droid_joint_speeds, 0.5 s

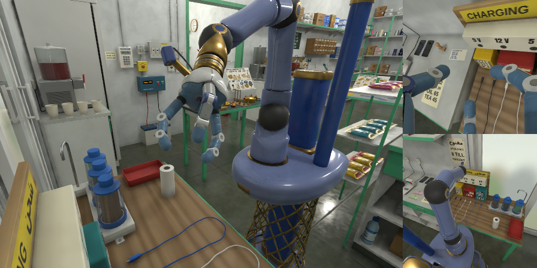R joints -41 0 -29 114 54 30 83, 546 202 428, 58 53 -62, -11 -70 -70, 62, tips 0 -39 147, 34 20 147, -34 20 147. Torso joints 585. Base. Camera 696 449 559, -53 -77 -37, -83 56 1

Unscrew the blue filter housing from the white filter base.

[0.44, 0.87, -0.37, -0.89, -0.26, 0.86, 1.19, 0.56, 0.000, 0.000, 0.000, 0.000, 0.000, 0.000, 0.000, 0.000, 0.000, 0.000, 0.000, 0.000, 0.000]
